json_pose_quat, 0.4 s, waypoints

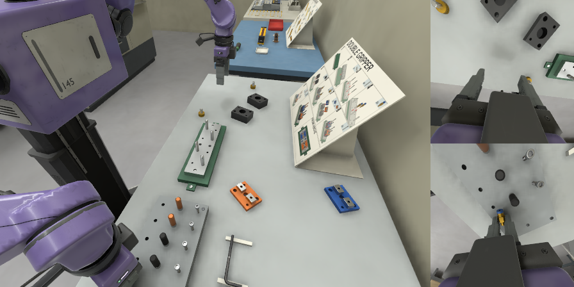R 419 -354 49, 0 0 -100, 95 -32 0, 14. L 427 343 122, 0 0 -100, 0 -100 0, 76. Base. Camera 606 -409 471, -20 71 -68, 96 27 0
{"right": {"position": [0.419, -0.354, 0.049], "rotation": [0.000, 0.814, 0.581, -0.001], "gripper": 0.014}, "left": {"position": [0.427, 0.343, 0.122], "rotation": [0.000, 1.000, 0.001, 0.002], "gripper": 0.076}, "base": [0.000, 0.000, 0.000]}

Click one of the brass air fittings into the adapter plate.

{"right": {"position": [0.421, -0.341, 0.114], "rotation": [-0.004, 0.819, 0.574, 0.005], "gripper": 0.000}}
